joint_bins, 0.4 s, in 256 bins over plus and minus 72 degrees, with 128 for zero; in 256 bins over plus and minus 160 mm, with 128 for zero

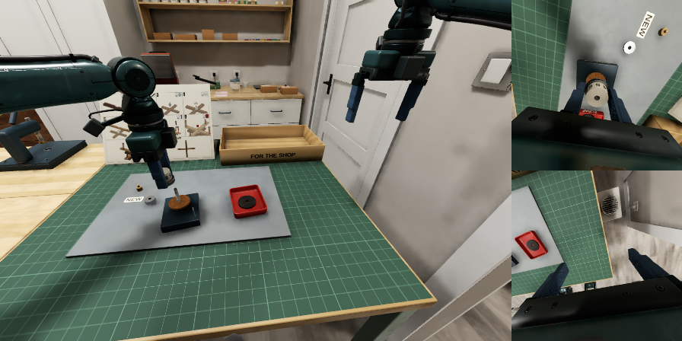R joints 138 39 -124 69 -57 103 -157, 501 -316 259, 1 0 -100, 0 -100 0, 110. L joints 119 34 -109 88 114 -89 144, 494 167 132, 0 -1 -100, 100 8 0, 41. Torso joints 293. Base. Camera 118 -9 381, 83 -8 -54, -10 -99 0

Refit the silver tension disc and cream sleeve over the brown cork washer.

128 128 128 128 128 128 128 255 125 124 128 128 127 131 131 73 128 128 128 128
